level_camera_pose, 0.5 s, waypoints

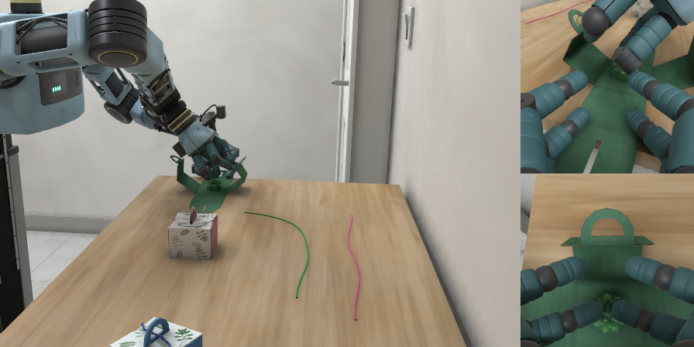R -65 351 1222, 65 76 -5, -8 0 -100, 26, tips 18 -22 109, 19 20 110, -19 11 106, -19 -11 106. L -92 360 1305, 24 21 -95, -97 0 -24, 32, tips 19 24 131, 19 -24 131, -19 -24 131, -19 24 131. Base. Camera 1237, 0 27 96, 100 -1 0
R484588556565576495492500400026t500500500i500500500m500500500r500500500 L477590576524521405403500476032t500500500i500500500m500500500r500500500 B500500500

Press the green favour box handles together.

R484588555565576495492500400033t500498500i500504499m500513503r500489502 L477591576524521405403499476032m500500499
